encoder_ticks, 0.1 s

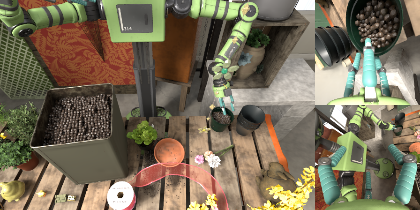R joints 97 46 -43 94 -30 94 -29, 329 -103 643, -35 80 -48, 93 37 -5, 102. L joints 41 87 -88 121 14 -55 59, 377 460 88, 48 34 -81, -11 -89 -43, 42. Torso joints 891. Camera 970 96 867, -63 0 -78, 1 100 -2
3148,2568,1556,3122,1705,3115,1722,102,2513,3039,1046,3421,2213,1427,2716,42,891

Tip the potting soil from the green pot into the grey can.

3148,2568,1556,3122,1705,3115,1722,102,2509,3023,1045,3393,2208,1440,2718,42,891
